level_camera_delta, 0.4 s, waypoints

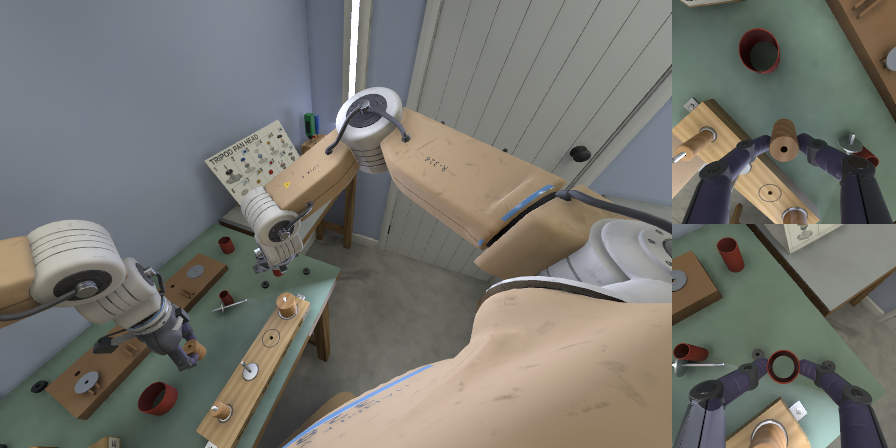R -162 505 374, -26 86 44, 87 1 49, 26, tips 0 -22 146, 0 21 146. L -300 510 162, -1 100 1, -51 -1 86, 23, tips 0 20 146, 0 -19 147. Base. Camera 616, 0 69 73, 100 0 0

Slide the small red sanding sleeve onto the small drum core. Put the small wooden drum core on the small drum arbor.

R544454423499440499486t500509497i500489496 L591446481499510500485t500491497i500513495 B500500500
